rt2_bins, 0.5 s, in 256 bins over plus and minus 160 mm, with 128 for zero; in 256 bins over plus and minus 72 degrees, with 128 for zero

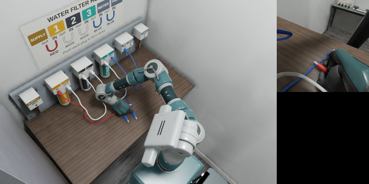R 455 -221 777, 5 -41 -91, -100 -10 -1, 9, tips 18 30 106, 18 64 108, 6 43 74, -10 40 66, -21 39 59. Base. Camera 29 258 1916, 34 -45 -83, -71 -70 9

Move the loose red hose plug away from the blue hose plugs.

0 128 128 129 128 128 128 255 129 134 125 129 120 125 128 128 126 128 128 126 128 129 127 128 128 128
